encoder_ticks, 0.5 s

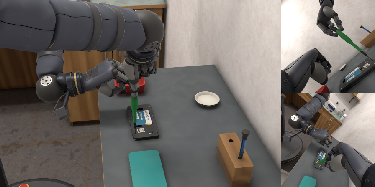R joints 68 53 -95 98 110 -49 -69, 444 -167 1029, 1 1 -100, -13 99 1, 1, tips 15 37 124, 15 62 125, 7 45 63, -10 43 56, -22 42 51. L joints 14 -2 -84 64 -82 -92 103, 434 -49 961, 83 26 -49, -51 2 -86, 0, tips 21 -44 81, 17 -48 124, 6 -44 74, -10 -40 66, -23 -38 60. Torso joints 920. Base. Camera 509 -868 1489, -6 83 -56, 100 7 -1
2818,2648,963,3163,3297,1495,1265,1,15,37,124,15,62,125,7,45,63,-10,43,56,-22,42,51,2211,2022,1092,2773,1118,1001,3221,0,21,-44,81,17,-48,124,6,-44,74,-10,-40,66,-23,-38,60,920,0,0,2048

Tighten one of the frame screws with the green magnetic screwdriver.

2862,2423,951,2935,3328,1042,680,0,18,55,117,19,43,118,7,45,63,-10,42,56,-21,41,51,2210,2022,1091,2774,1117,1000,3220,0,21,-44,81,17,-48,125,6,-44,75,-10,-40,66,-23,-38,60,920,0,0,2048
